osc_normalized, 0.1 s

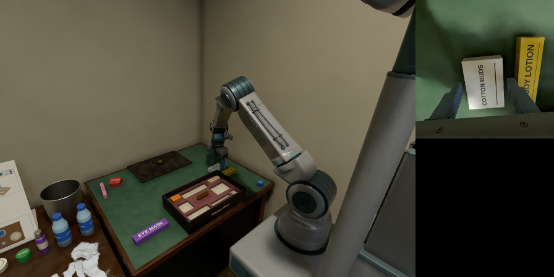R 591 -117 32, 0 0 -100, -100 -6 0, 65. Base. Camera -130 566 638, 69 -59 -41, -64 -77 2

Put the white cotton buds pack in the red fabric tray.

[0.000, 0.000, -0.015, 0.000, 0.000, 0.000, -0.18, 0.000, 0.000, 0.000]
